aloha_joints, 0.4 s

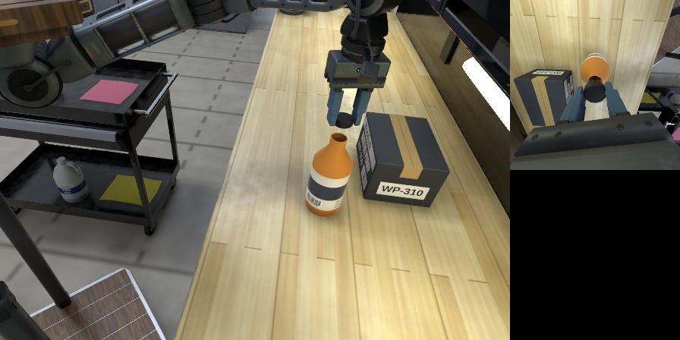R joints 13 110 88 66 -107 -100 -139, 757 -468 1273, 1 -1 -100, -85 53 -1, 38. Torso joints 407. Camera 278 -794 1618, 47 58 -67, 80 -60 5
[0.233, 1.915, 1.528, 1.153, -1.866, -1.737, -2.427, 0.40, 0.407]

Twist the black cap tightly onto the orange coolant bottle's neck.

[0.222, 1.885, 1.539, 1.189, -1.849, -1.705, -2.443, 0.30, 0.406]
